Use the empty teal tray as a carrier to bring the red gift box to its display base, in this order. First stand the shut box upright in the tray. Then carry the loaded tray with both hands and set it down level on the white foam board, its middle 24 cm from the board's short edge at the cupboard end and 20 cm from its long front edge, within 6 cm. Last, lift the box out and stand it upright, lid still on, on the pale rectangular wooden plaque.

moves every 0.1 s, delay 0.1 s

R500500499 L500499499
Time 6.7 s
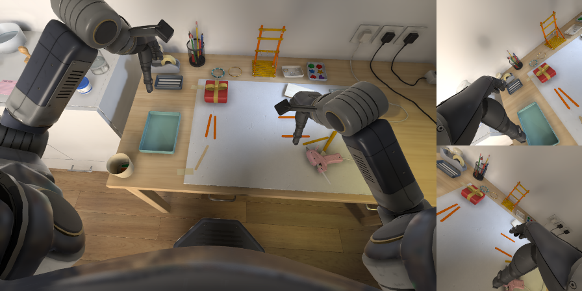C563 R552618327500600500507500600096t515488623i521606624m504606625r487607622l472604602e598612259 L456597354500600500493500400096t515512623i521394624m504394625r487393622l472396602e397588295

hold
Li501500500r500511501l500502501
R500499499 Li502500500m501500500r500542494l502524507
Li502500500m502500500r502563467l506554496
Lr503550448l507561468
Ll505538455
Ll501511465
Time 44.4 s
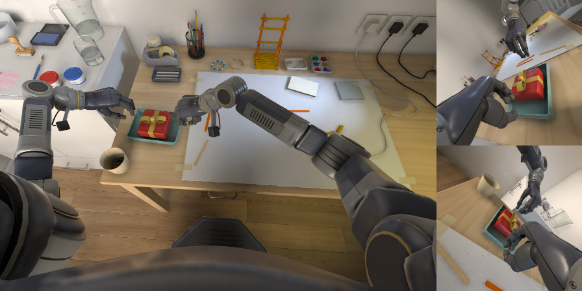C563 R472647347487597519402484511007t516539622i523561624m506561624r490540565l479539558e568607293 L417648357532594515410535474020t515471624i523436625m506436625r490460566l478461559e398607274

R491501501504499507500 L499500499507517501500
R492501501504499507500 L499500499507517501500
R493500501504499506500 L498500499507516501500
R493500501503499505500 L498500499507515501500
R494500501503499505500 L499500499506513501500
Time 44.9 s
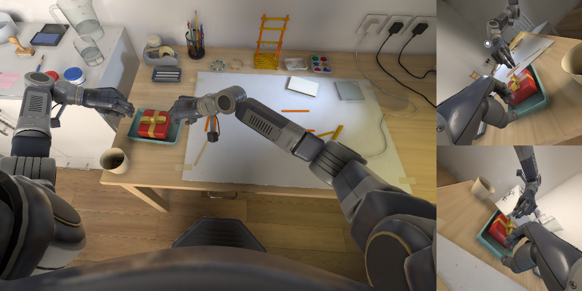C563 R467648349475593525404472508019t515530625i523564625m506564625r490540566l478539560e567610291 L416648357536592517407535508020t515471624i523436625m506436625r490460566l478461559e398600284

R496501500503499505500 L500499499504511500500
R498500500 L500499498502506500500
hold
hold
L501499499
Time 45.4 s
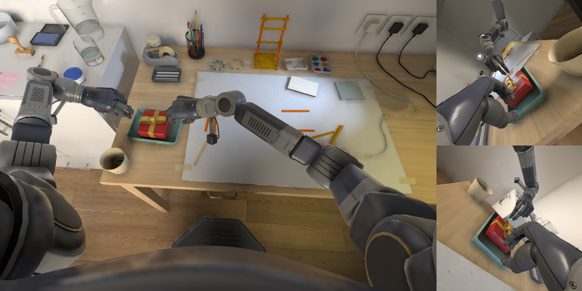C563 R465648349470591528406467506020t515530625i523564625m506564625r490540566l478539560e566611289 L415648357538591517408534522020t515471624i523436625m506436625r490460566l478461559e399598288

R501500499 L501500499
R500506499 L502506499
R499514498 L503513499500501501500
R498520498 L503519499
R499522499t500503500i500497500m500496500 L503522499t500496500i500504500m500503500
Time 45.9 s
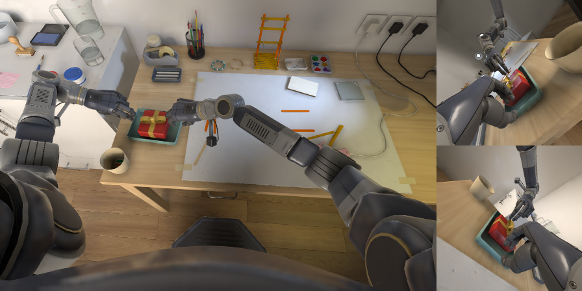C563 R464654349470591528406467506020t515530625i523564625m506564625r490540566l478539560e565613288 L416654357537591517408533523020t515471624i523436625m506436625r490460566l478461559e400598290

R500519499t500507498i500498499m500498499r500500499l500500499 L503519499t500493498i500502499m500502499
R500514499t500503500i500497500m500498500r499500500l501500500 L503513498t500497500i500502500m500503500
R499507499t501507498i500497499m500498499r500500499l501500499 L503506498t500494498i500502499m500502499
R498502499t501512496i499494498m500494498r500500497l500500498 L504501498t501487496i499507498m500506498r500500497l501500498
R498499499t500501500i500499500m500499500r501500500l500500501 Lt500499500i500500501m500501500r500499500l501500500
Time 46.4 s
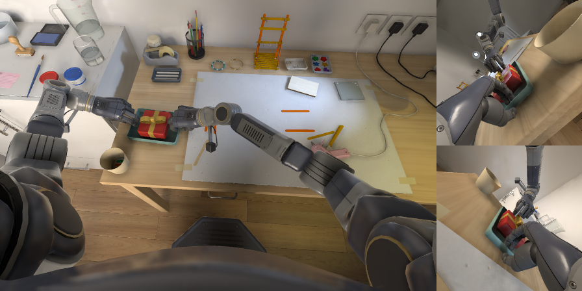C563 R463661349470591528406467506005t516539622i523558624m506560624r490540565l479539559e562614287 L417660357537591517408533523006t515461622i523441624m506440624r490460565l478461559e403598292

Rt500503499i500499500m500499500r500500499l500500499 Lt501496499i500501500m500502500r500500499l501500499
Rt499493502i501503502m500503502r500500502l500500501 Lt501490496i499504498m500504498r500500497l500500498
Ri500499501m500498501 Lt500506502i500503500m500502501r500500501l500500501
Ri500497501m500497501 Li501500502m500501502
Ri500495500m500495500 Lt500502501i501497501m500498501
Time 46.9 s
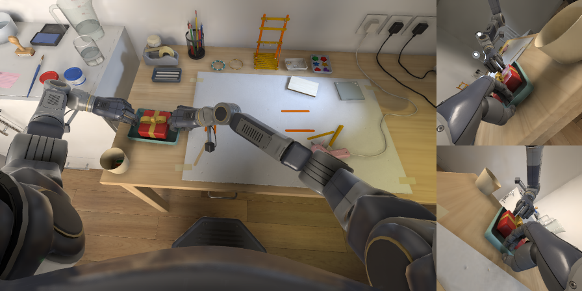C563 R463660349470591528406467506010t515533624i523558626m506558625r490540566l478539559e562614287 L417660357537591517408533522006t516464624i523443625m506443625r490460565l479461559e403598292

Ri500494500m500495500 Lt501486496i499504498m500505498r500500498l500499498
Ri500494500m500495500 Lt502475491i498510496m499510495r500500497l501500497
Rt500501500i500497500m500497500 Lt499502502i500502501m500503501r500500501l500500501
Rt501508498i499497498m500498498r500500499 L501499499t499500500i500499500m500502499r500500502l500500502
Rt502517495i498493496m499494496r500500497l501500498 Lt501490496i499504498m500506497r500499499l500500499
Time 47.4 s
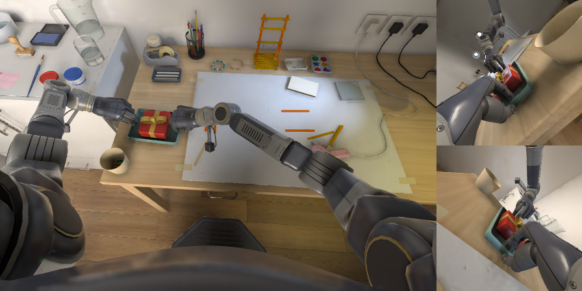C563 R463660349470591528406467506002t515535624i524551626m506552625r490540566l478539559e562614287 L417660357537591517408533523001t515460624i523443625m506444625r490460565l479461559e403598292

Rt503524491i497489495m499490495 Lt503479490i498509496m499510494r500500497
Rt503523491i497488495m499489495r500500497l501501497 Lr500500497
Rr500500497 Li499510496m499511494r500500497l501499498
R500497499500500501500r500500497l501500498 L502497498m500511495r500500497l501499498
R500496499m499490494r500500497l500500498 L502495498l501499498
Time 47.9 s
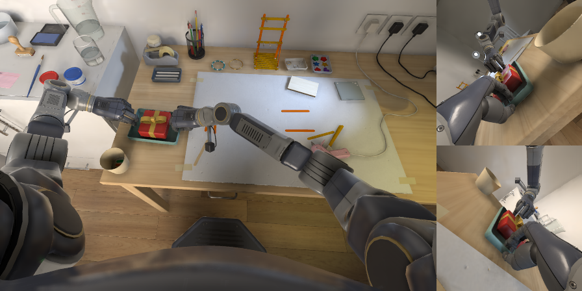C563 R463660349470591528406467506000t515538624i523551625m506551625r490540561l479540556e562614287 L417660357537591517408533522000t516458622i523445624m506445624r490459561l479460555e403598292

R500493499r500500497l500500498 L502493498r500500497l500500498
R500490499 L502491498
R500489498t502522490r500501498l500501498 L502489498i498509497r500499497l500500498
R500489498e503495505 L502489499
L502493499
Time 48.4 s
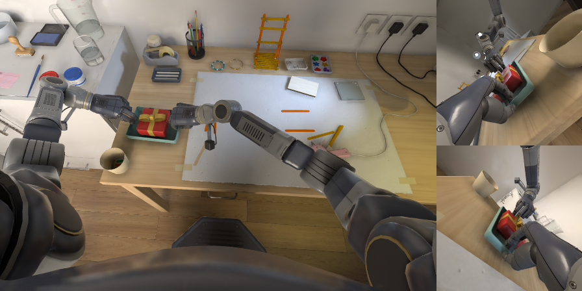C563 R463656349470591527406467506000t515538623i523551625m508551624r491541558l479541553e563613288 L417656357537591517408533522000t516458623i523445624m507445624r491459557l479460552e401599290

Rr499501499l500501498 Lt502480491r499499499l500499499
R500498499
R500498499
R500497499t502522491r500501499 L502497498
R502489499 L503489498e494499495
R505481499 L507481498e493501491
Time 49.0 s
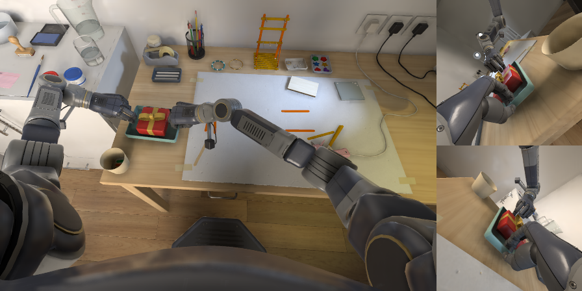C563 R463654349469591527406467506000t515538623i523550625m508551624r490542556l478542551e564612289 L418654356537591517408533522000t516458623i523445624m507446624r490458556l478459552e400599288

R517481499500499500500 L519481497501499500500e498509487
R531485498500498500500 L532486496501498500500e504516483
R542492498500498500500 L543492494500497500500e508521483
R549497498500497501500 L549497493500497499500e512522484
R551499498500497501500 L552499493500497499500e515521486
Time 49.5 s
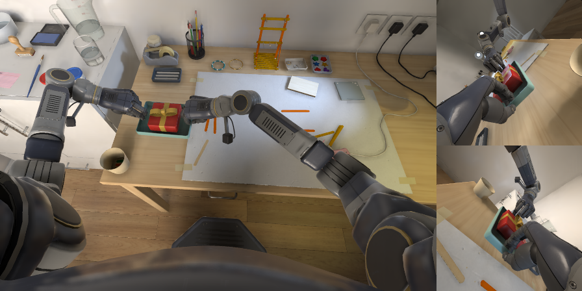C563 R480648349469591527406467503000t515538623i523550625m508551624r490542556l478542551e575614283 L435648355536591519407532519000t516458623i523445624m507446624r490458556l478459552e402608279

R552499498500497500500 L553499494500497500500e516519489
R552499498500496500500 L553499494500497500500e516517491
R552500498499496500500 L553500493500497499500e517515492
R553500498499497500500 L554500493500497499500e517513494
R553500498500497500500i498490496m498490494r500501500 L554499494501497499500
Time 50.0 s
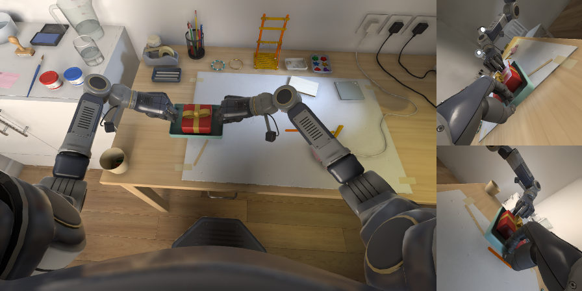C563 R509648349467591525406467498000t515538623i523550625m508551624r490542556l478542551e586615272 L463648351535592520406533513000t516458623i523445624m507446624r490458556l478459552e411617274

R552499499500496500500 L553499493501497500500
R552499499500496500500 L553500493500497500500
R552500498499497500500e515492495 L553500494500497499500
R552500498499497500500e516490498 L553500494501497499500
R549500498500496500500e514489500 L551501494501497500500
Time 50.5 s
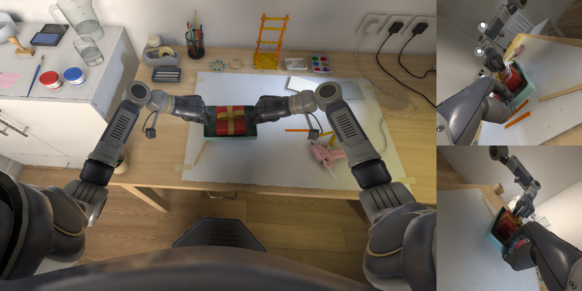C563 R537648348466591523406467492000t515538624i523550625m508551624r490543556l478542551e593612267 L492648348534591523406533508000t516458623i523445624m507446624r490458556l478459552e419622273

R545502499e512490502 L547503494
R535509499500498500500 L536509495500498499500
R523516498500498500500 L524517496
R510520498 L511521498
R501520499 L503520499
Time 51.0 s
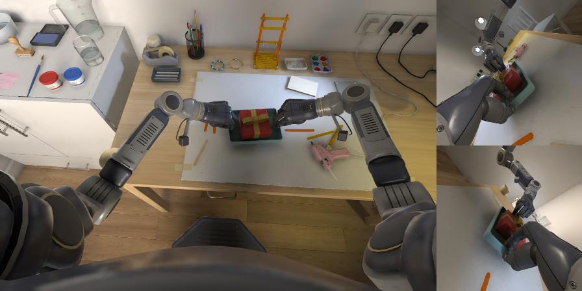C563 R554654348465591522406467489000t515537624i523550625m508551624r490543556l478542551e596610267 L508654346533591523406533505000t516458623i523445624m507446624r490458556l478459552e425623275

R498515499t503523490i498491496m497489494 L499515500e500500500
R498510499t502518493i498493497m497491495 L499510500t502484493i499506497m498508496r500499500
R498505499t500506498i499498499m499497498 L498505499t501495498i500502499m499503499
R500501499t500499500i500501500m500501500 L498501499t500501500i500499500m500499500r500501500
Rt500498500i500502500m501502500 Lt500502500i500498500m501498500r500501500
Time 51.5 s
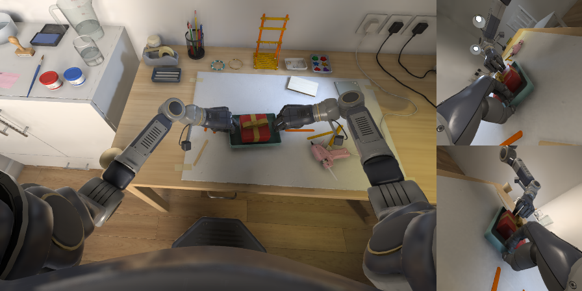C563 R554659348465591522406467489000t515537624i523551625m509552625r490543556l478542551e594611268 L508659346534591524406533505000t516459623i524444625m507445625r490458556l478459552e425624274

R501499499t500497500i500503500m501503500 L497500500t500503500i500497500m501497499
R502497499t500496500i500504500m500504500 L496498500t500504500i500496500m501496499
R502496499t500491500i500512500m500512499r500498503l500499504 L496496499t500508501i500493500m500493500r500501504l500501501
R501496499t500495501i501514500m498511500r500497504l500499503 L498496499t500508501i500493500m499493500l500502505
R500498499i500508500m498507501r500498506l501498505 Li500496501m498495501r500499505l500501504
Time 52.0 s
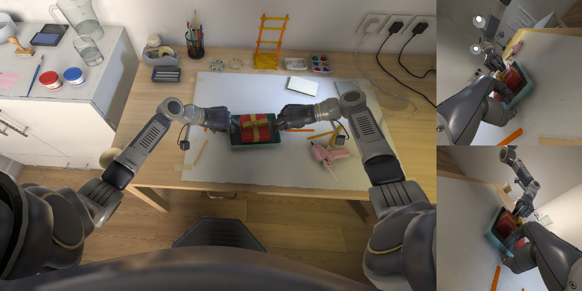C563 R555658348465591522406467489019t515529624i524563625m509563624r490541559l478541553e595611268 L507658346533591524406533505016t516467624i524436625m507436624r490460559l478460553e425624274

Ri500502500m498501501l500500503 Lt499503501i500500501m499499501r500500505
Ri500498500r500500502l500500503 Lr500501504l501500502
Rr500500502l500500502 Li500501500r500501503
Rr500500502 Lr500500502l500500502
Rr500500502l500500501 L498499499l500500502
Rr500500502l500500501
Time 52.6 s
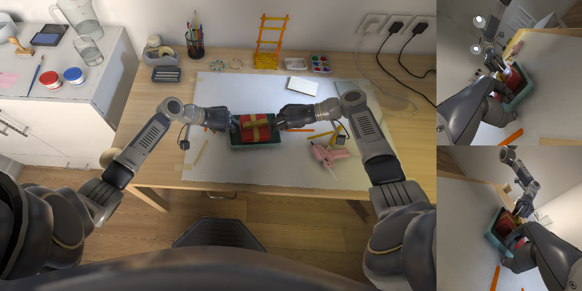C563 R555658348465591522406467489021t515529625i524564625m507564625r490540564l478540558e595611268 L507658346533591524406533505020t515470625i524436626m506435625r490460565l478460558e425623274

hold
L499500499l500500501
Rl501499501
hold
R500493499 L499493499
R502482499 L498482499
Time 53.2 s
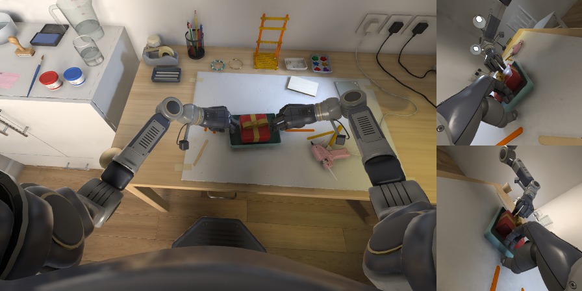C563 R555657348465591522406467489021t515529625i524564625m507564625r490540566l479539559e595610268 L507657346534591524406533505020t515470625i524436626m506435625r490460566l478461559e425623274

R503472499499501501500e509493499 L495472499500500501500
R503466499498504501500e510492497 L493466498500499502500
R502472499498508502500 L492472498499499503500
R500486499496513503500 L492487497499499505500
R498498498495517504500t500492500i500508500m500508500 L492497497499498507500
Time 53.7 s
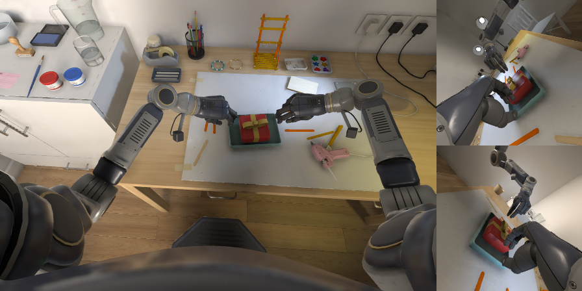C563 R556644348465591522407464502021t515529625i524564625m507564625r490540566l479539559e598610264 L503645346529593523404528504020t515470625i524436626m506435625r490460566l478461559e421621277

R497500498495518504500t500489500i500511500m500511500 L492500497498498507500
R496500498495517504500t500491500 L491500496498498507500
R496500498495517504500 L491500496498498507500
R497500498495518504500e491512480 L491500497498498507500
R497500498495518504500 L491500497498498507500
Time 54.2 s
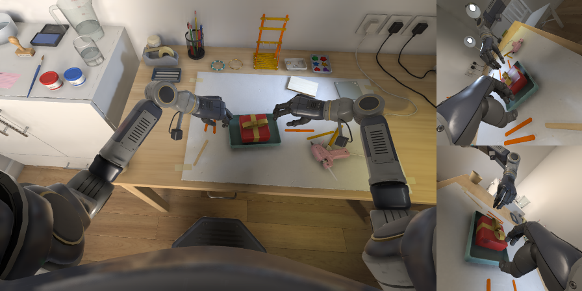C563 R555645347466591525416459536042t515519625i524575625m507575625r490540566l479539559e593617253 L498645344515597521401515499020t515470625i524436626m506435625r490460566l478461559e419620278

R497500498495517504500 L492500497498498507500
R497500498495517504500 L492500497499498507500
R497500497495518504500 L492500496499499507500
R497500497495518504500 L491500496498498507500e494493507
R497500498495517504500 L491500497498498507500
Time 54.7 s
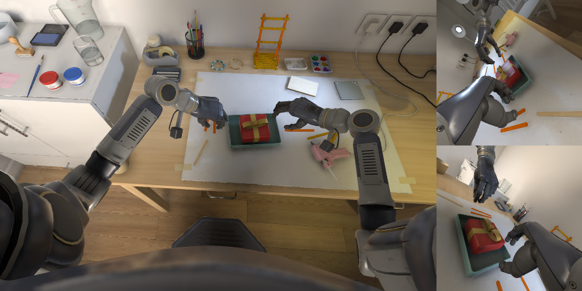C563 R554645347468591527437458565042t515518625i524575625m507575625r490540566l479539559e583624243 L493645343501598518400502495020t515470625i524436626m506435625r490460566l478461559e417617281

R497500498495517504500 L491500497498498507500
R497500498495517504500e478509488 L492500497498499507500
R497500498494517504500 L492500496498499507500
R498500498494518504500 L492500496499498507500
R497500498495518504500 L492500497499498507500
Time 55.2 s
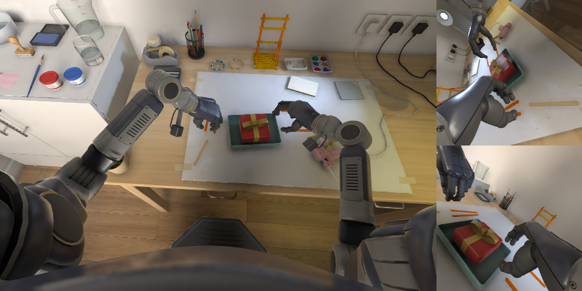C563 R552645346469591528466462586042t515518625i524575625m507575625r490540566l479539559e568629237 L488646341487598515401488492020t515470625i524436626m506435625r490460566l478461559e416615284

R497500498495517504500 L492500497498498507500
R497500498495517504500 L492501497498498507500
R497501498495517503500 L492501497498498506500
R498501498495515503500 L493500497499499506500
R498500498496513503500 L494500497499499505500
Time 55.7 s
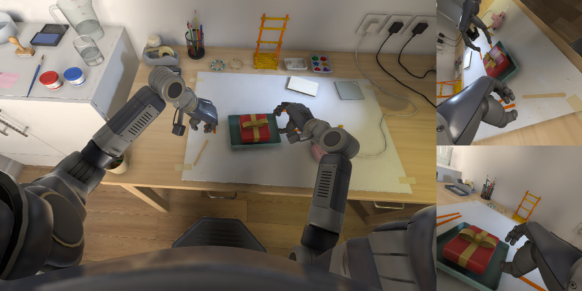C563 R551646346472591529498469595042t515518625i524575625m507575625r490540566l479539559e546631236 L483646340475596511404476490020t515470625i524436626m506435625r490460566l478461559e416613287

R498500498496512502500 L495500497499499505500
R498500498497509502500 L496500498499499504500
Re490498501
hold
hold
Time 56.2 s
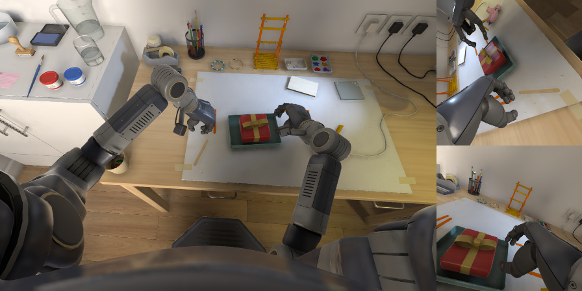C563 R551646346473592529511473596042t515518625i524575625m507575625r490540566l479539559e537630237 L482646340469595509405471489020t515470625i524436626m506435625r490460566l478461559e416612289

hold
hold
hold
L501500498
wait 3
Lt503499500i501495501m500499500
Lt520491499i503478501m500485504r500501507l501501501
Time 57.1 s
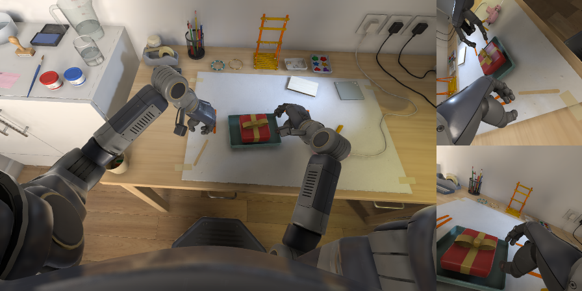C563 R551646346473592529511473596042t515518625i524575625m507575625r490540566l479539559e537630237 L482646339470595509405471489020t515470625i524435626m506435625r490460566l478461559e416612288

Lt542475489i507445490m501453503r498493533l500500517
Lt548457473i509430472m500425485r493453553l491476542
Lt530451464i506448471m499434475r487402527l476433534
Lt513467473i503477481m498457471r487403492l473420504
Lt500483486i501492490m499481481r495440472
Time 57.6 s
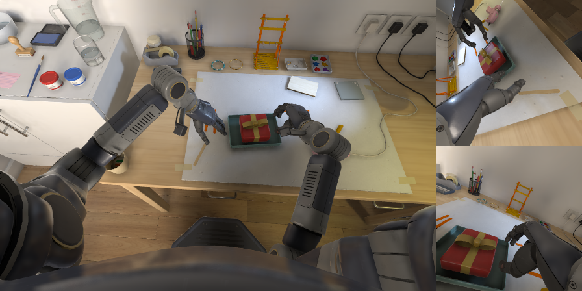C563 R551646346473592529511473596042t515518625i524575625m507575625r490540566l479539559e537630237 L482646339470595509405471489048t570418591i534361601m506351607r478372611l457401601e416612288

Lt500494494i501494492r500483485l493476481
Lt498498499i501494492r501495494
Lt499499500l499497496
Le494493505
L500499500e485483511
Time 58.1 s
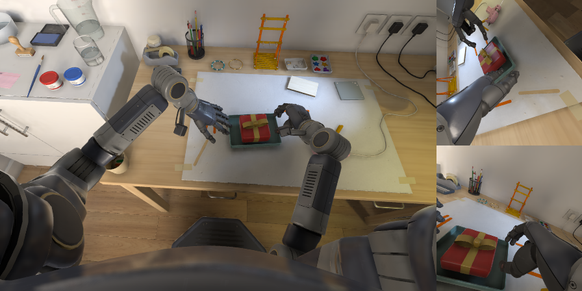C563 R551646346473592529511473596042t515518625i524575625m507575625r490540566l479539559e537630237 L482646339470595509405471489048t569413587i534357597m506343597r477352593l451377582e415611289

L500499500i500497496e481474516
Le480470517
Le482468517
Le485466517
Le487464516
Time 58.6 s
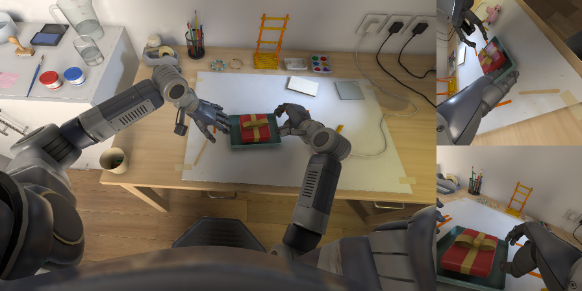C563 R551646346473592529511473596042t515518625i524575625m507575625r490540566l479539559e538630237 L482646339469595509405470489048t568412587i534355595m506343597r477352593l451376582e405594298

Le490462516
Le494462516
Le496461515
Le500469512
hold
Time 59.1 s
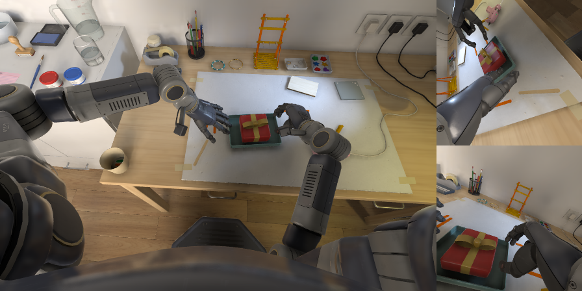C563 R551646346473592529511473596042t515518625i524575625m507575625r490540566l479539559e537630237 L482646340469595509405470489048t568412587i534355595m506343597r477352593l451376582e402574306

hold
hold
hold
Re489498505
Re476495510
Re471493513
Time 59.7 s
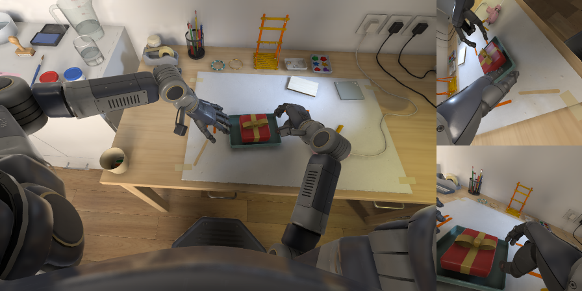C563 R551646346472592529511473596042t515518625i524575625m507575625r490540566l479539559e532629239 L482646339469595509405471489048t568412587i534355595m506343597r477352593l451376582e402574306

Re470491515
Re470488517
Re472487517
hold
Re494497505
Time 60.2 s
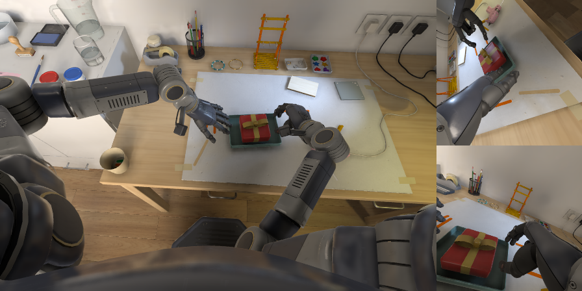C563 R551646346472592529511473596042t515518625i524575625m507575625r490540566l479539559e518624246 L482646339470595509405471489048t568412587i534355595m506343597r477352593l451376582e402574306

hold
hold
hold
R500499499 L500499499
Re501507503 Le499503501
Re502514504 Le499506501
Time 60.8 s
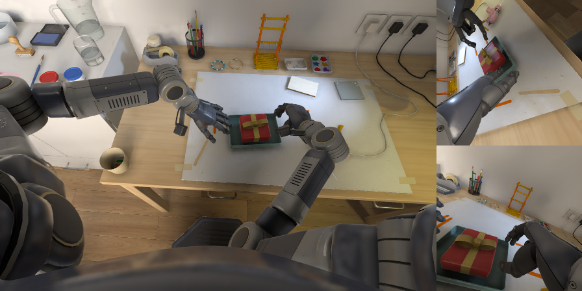C563 R551645346473592529511473596042t515518625i524575625m507575625r490540566l479539559e518624247 L482646339470595509405471489048t568412587i534355595m506343597r477352593l451376582e402574306

Re509519500 Le499507501
R501499499e516520496 Le499506501
Re515516495
hold
hold
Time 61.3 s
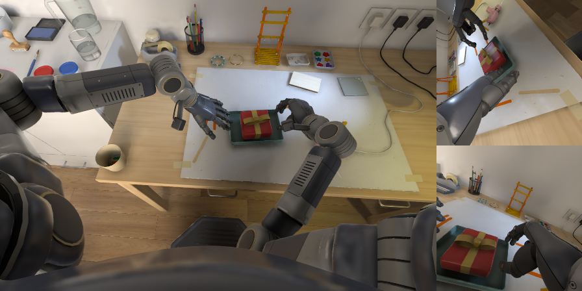C563 R551639345473592529511473596042t515518625i524575625m507575625r490540566l479539559e523626246 L482640339470595509405471489048t568412587i534355595m506343597r477352593l451376582e401570307

hold
hold
hold
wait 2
R501501499500500499500e506503497
R502501499499501499500e511505495
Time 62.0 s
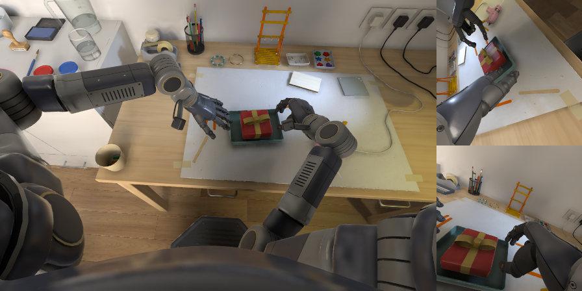C563 R551639346473592529510473596042t515518625i524575625m507575625r490540566l479539559e524626245 L482640339470595509405471489048t568412587i534355595m506343597r477352593l451376582e401571307

R503501498e515506493
R503501498499501499500e519506491
R504502499499502499500e524507489
R504502499500502499500e529508488
R503502499500502498500e534507488
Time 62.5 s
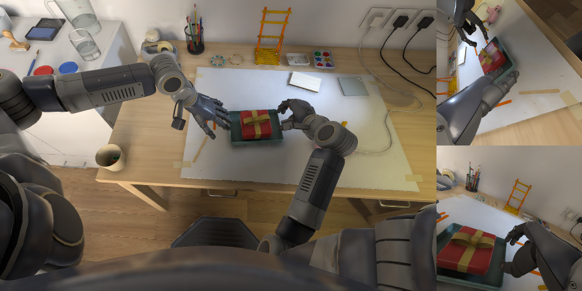C563 R553641345476593528513474596042t515518625i524575625m507575625r490540566l479539559e536630240 L482640339470595509405471489048t568412587i534355595m506343597r477352593l451376582e401571307

R503501500500502498500e538505488
R503500500e542503489
R502500500501501499500e546500490
R501500500501501499500e549497492
R501500500501501499500e551493495 L500500499
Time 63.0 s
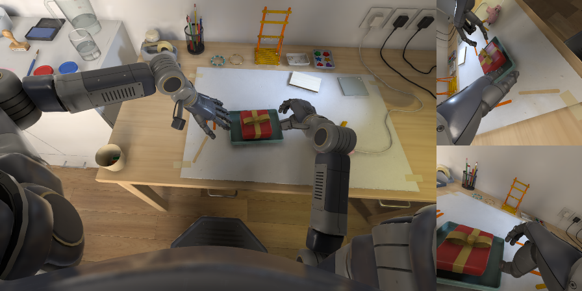C563 R554641346479593529515474595042t515518625i524575625m507575625r490540566l479539559e559631234 L482640339470595509405471489048t568412587i534355595m506343597r477352593l451376582e401571307

R499499501e552489498
R498498500502499500500e551485501
R497498500e550482503
R498498500501499501500e548479506
R497498500501498502500e546475509
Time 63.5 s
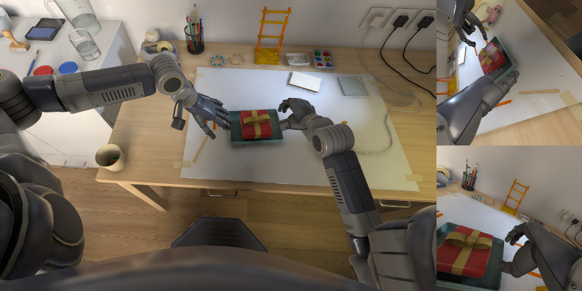C563 R553640347479593531513471595042t515518625i524575625m507575625r490540566l479539559e587622235 L482640339470595509405471489048t568412587i534355595m506343597r477352593l451376582e401571307

R497498499501498502500e542473510
R497498498501498501500e538472512
R498498498500498501500e533472513
R499498499500498502500e528472514
R499499499499498502500e524473514
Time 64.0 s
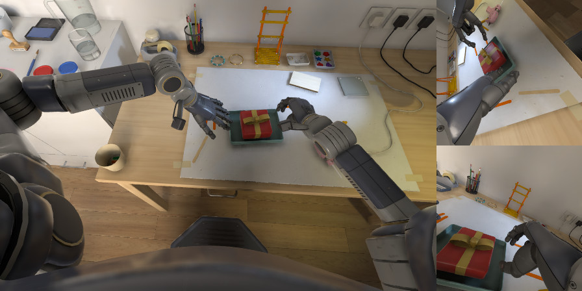C563 R552640347475592531510471595042t515518625i524575625m507575625r490540566l479539559e607607241 L482640339469595509405471489048t568412587i534355595m506343597r477352593l451376582e401571307

R499499498e520475513
R499498498500499501500e516478511
R500498498500499501500e512482509
R500498499499499501500e509486508
Re506490506
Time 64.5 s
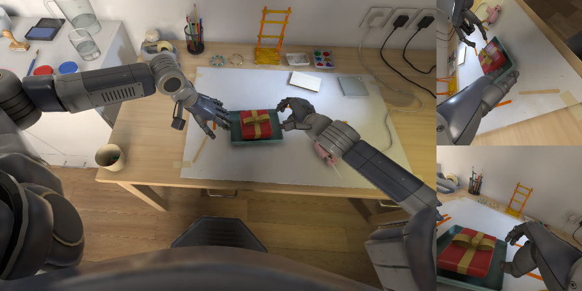C563 R551639346473592529509473596042t515518625i524575625m507575625r490540566l479539559e615596246 L482640339469595509405471489048t568412587i534355595m506343597r477352593l451376582e401571307

R500499499
hold
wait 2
L500499499
Re502500502 Le500501501
Re503501503 Le500503501
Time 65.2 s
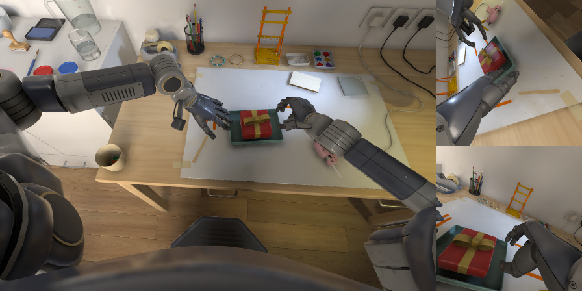C563 R552639346473592529509473596042t515518625i524575625m507575625r490540566l479539559e615595247 L482640339469595509405471489048t568412587i534355595m506343597r477352593l451376582e401571307

Re503503504 Le500505501
R500498499e504503504 Le499505501
Re504504505 Le499506501
Re505505505 Le499508501
Re505506506 Le499509501
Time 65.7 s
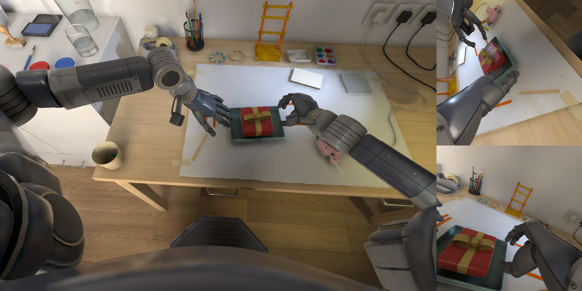C563 R552633346473592528509473596042t515518625i524575625m507575625r490540566l479539559e618591248 L482634339470595509405471489048t568412587i534355595m506343597r477352593l451376582e400568307

Re505506506 L500498499e499509501
Re505506506 Le500509501
Re505506506 Le500510501
Re505506507 Le500510501
Re505506507 Le500511501
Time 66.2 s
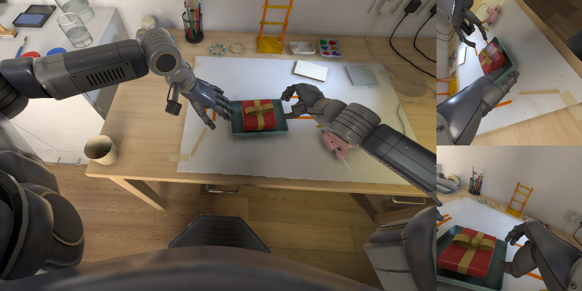C563 R552622346473592529509473596042t515518625i524575625m507575625r490540566l479539559e620584251 L482623339470595510405471489048t568412587i534355595m506343597r477352593l451376582e400563307

Re505506507 Le500511501
Re504505506 Le500511501
Re504505505 Le501511501
Re503505505 L499500499e501510501
Re503504505 Le501509501
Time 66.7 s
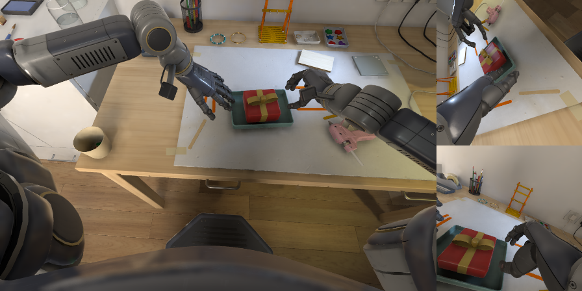C563 R552610346473592529509473596042t515518625i524575625m507575625r490540566l479539559e623575254 L482611339470595509405471489048t568412587i534355595m506343597r477352593l451376582e400556308

Re502504504 Le501509501
R499500500e501504503 L500500500e502507500
Re501503503 Le501506501
Re501502502 Le501506501
Re501502501 Le501504500
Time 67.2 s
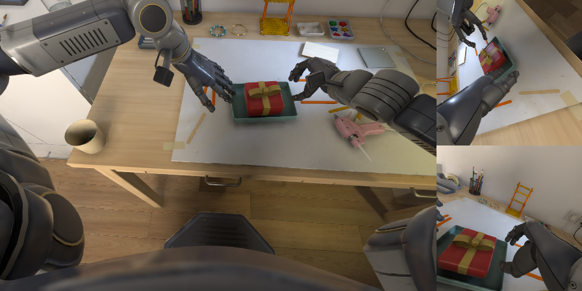C563 R551603346473592528509473596042t515518625i524575625m507575625r490540566l479539559e624569255 L482604340470595509405471489048t568412587i534355595m506343597r477352593l451376582e400553308

R500500499 L500500499
hold
hold
hold
R497504499 L505507499500499500500
